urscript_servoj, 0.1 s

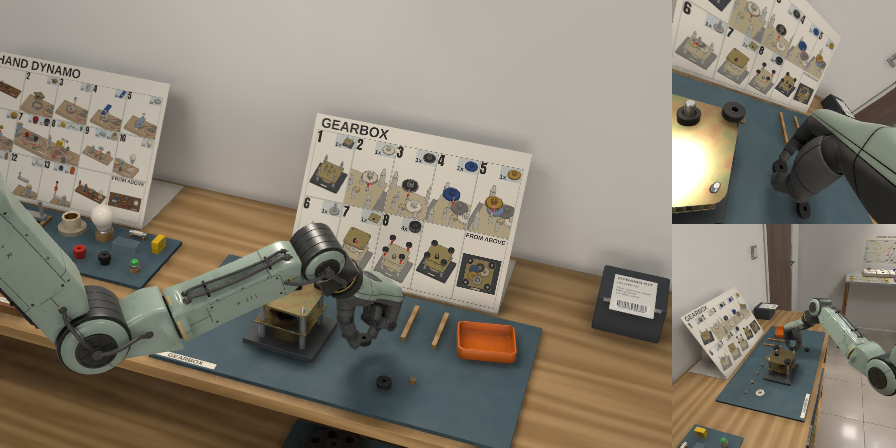R joints 54 21 85 12 -70 -18, 501 -479 919, 2 0 -100, 81 -59 2, 9, tips 19 37 148, 21 77 150, 8 54 76, -14 52 67. Torso joints 736. Camera -777 -712 1944, 83 19 -53, 25 -97 4
servoj([0.9411, 0.3693, 1.4911, 0.2047, -1.2290, -0.3124])
rq_move(236)
set_thumb([0.019, 0.037, 0.148])
set_index([0.021, 0.077, 0.150])
set_middle([0.008, 0.054, 0.076])
set_ring([-0.014, 0.052, 0.067])
set_torso([0.736])

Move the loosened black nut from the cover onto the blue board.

servoj([0.9382, 0.3629, 1.4481, 0.1831, -1.1746, -0.2956])
rq_move(255)
set_thumb([0.020, 0.049, 0.145])
set_index([0.023, 0.063, 0.146])
